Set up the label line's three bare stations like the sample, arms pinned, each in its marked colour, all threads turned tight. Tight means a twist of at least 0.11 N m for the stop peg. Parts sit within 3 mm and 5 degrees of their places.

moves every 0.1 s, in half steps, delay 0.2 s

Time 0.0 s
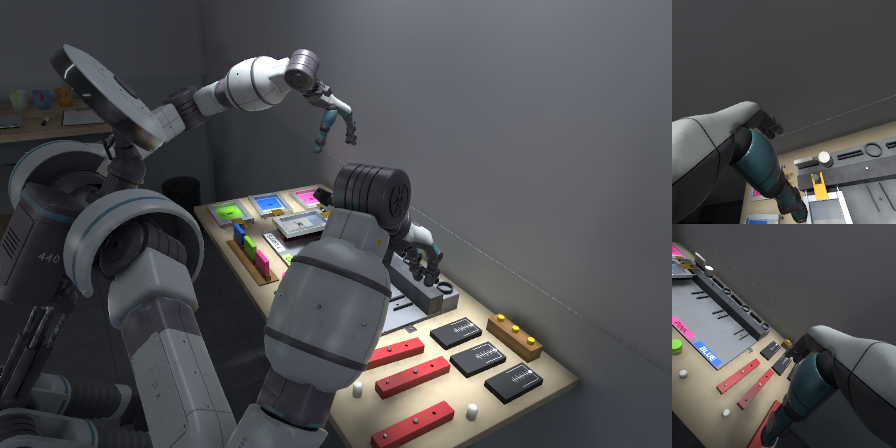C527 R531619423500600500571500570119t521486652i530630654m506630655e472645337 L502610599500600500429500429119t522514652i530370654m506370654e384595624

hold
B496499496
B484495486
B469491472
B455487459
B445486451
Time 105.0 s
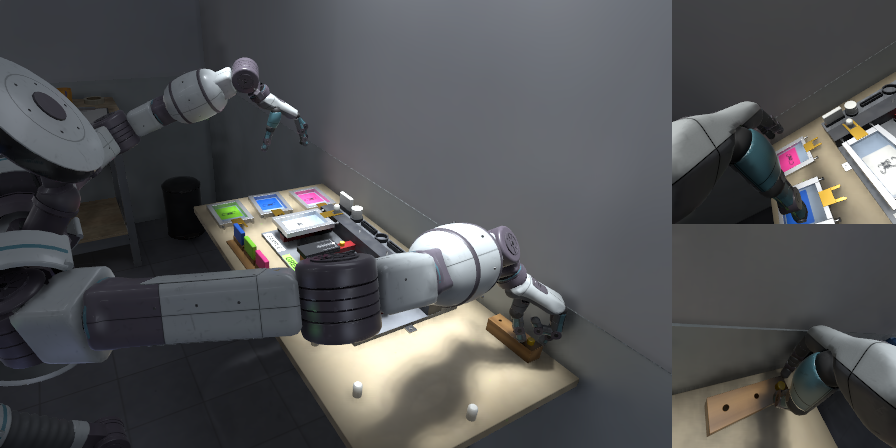C527 R616674459505600499597495475012t521535654i523581655m509554593e504598389 L460622629500600500415500448119t522514652i530370654m506370654e332611606

Rt500499500
R501508498
Rt500502500i500498500
Rt500505500i500494500
hold
Rt500506500i501494500
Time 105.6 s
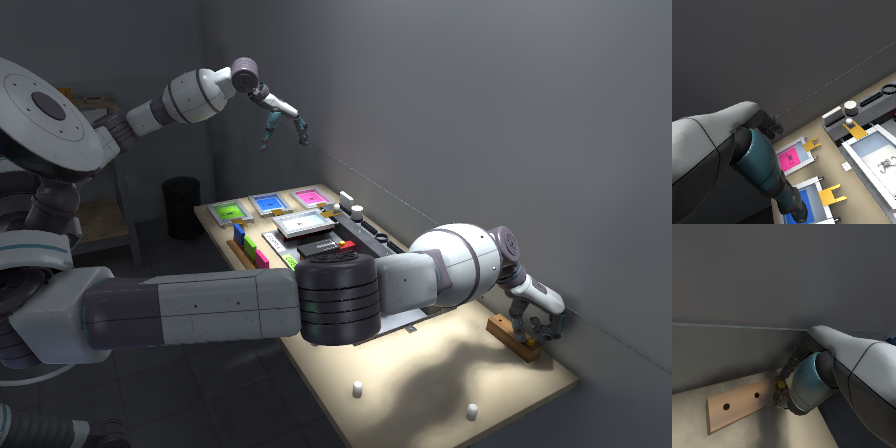C527 R616674459505600499597495475010t521536653i523580655m509554593e504598389 L460622629500600500415500448119t522514652i530370654m506370654e332611606

Rt500506500i501494500
Rt500506500i501494500
Rt500503499i500497499
Rt501506498i501494498m500500498
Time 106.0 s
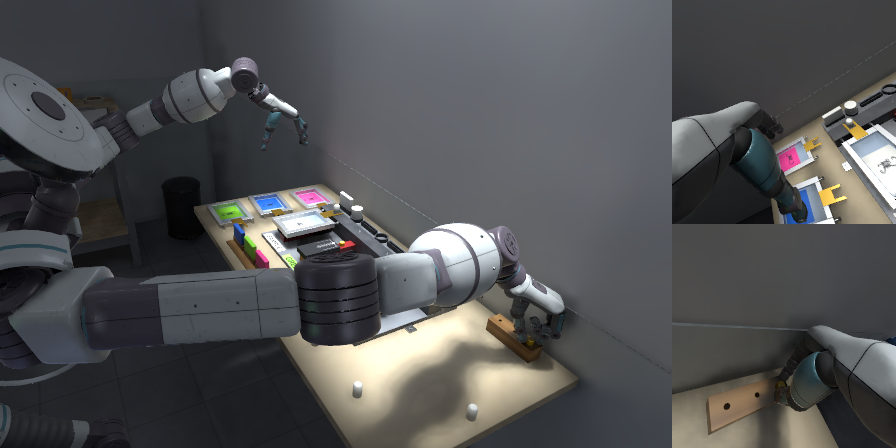C527 R616674459505600499597495475003t521540654i524573656m509554593e504598389 L460622629500600500415500448119t522514652i530370654m506370654e332611606

Rt501510497i501491497m500499496
hold
R503506500t501511497i502491497m500500496
R503492500m500500496
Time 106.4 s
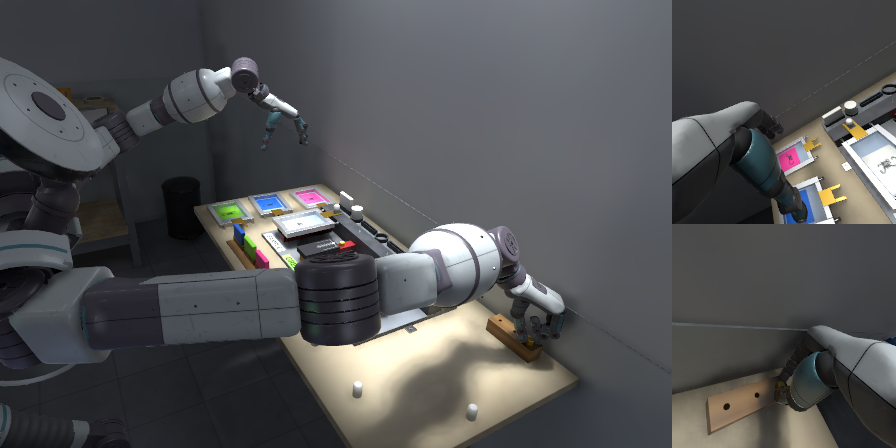C527 R616674459505600499597495475002t521541654i524572655m509554590e504598389 L460622629500600500415500448119t522514652i530370654m506370654e332611606

R501476498m500500496
R501460498m500500496
R498454499e496472502
R492454504500502500500m500500496e496474502
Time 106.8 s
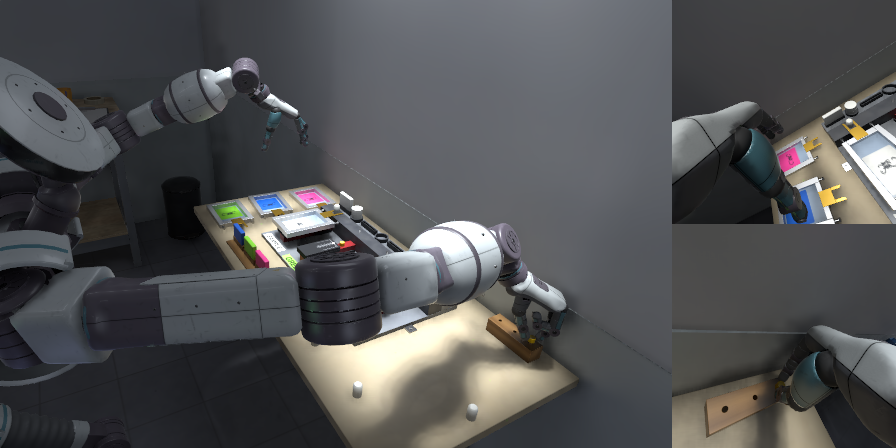C527 R617671459505600499597495474001t521541653i525572655m509554585e504597388 L460622629500600500415500448119t522514652i530370654m506370654e332611606

R483456509500506500500e496474502
R457462523500516500500m500501497e495472504
R431466538499522502500e492462511
R408470551500528503500e491460518
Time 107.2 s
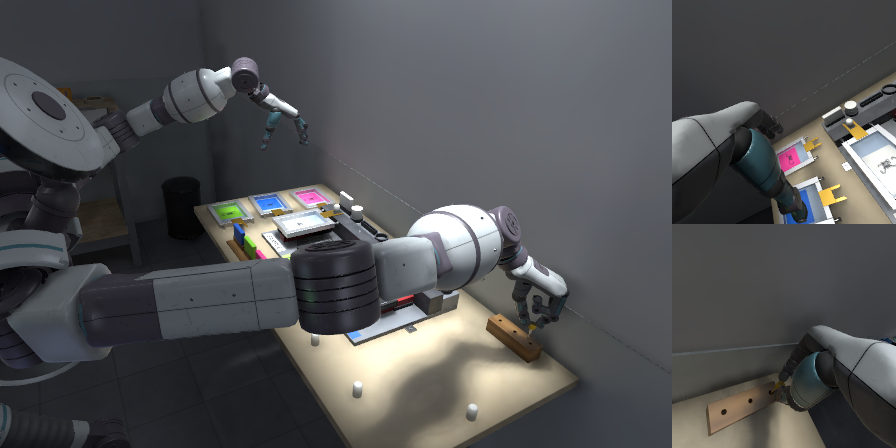C527 R614662460506600499596494472001t521541653i525572655m509554581e503592388 L460622629500600500415500448119t522514652i530370654m506370654e332611606

R402470553500530503500t502510497m500501498e492462524
R400472555500530503500e491464531
R400474555499530504500e491468536
R398476555499530504500e491472541
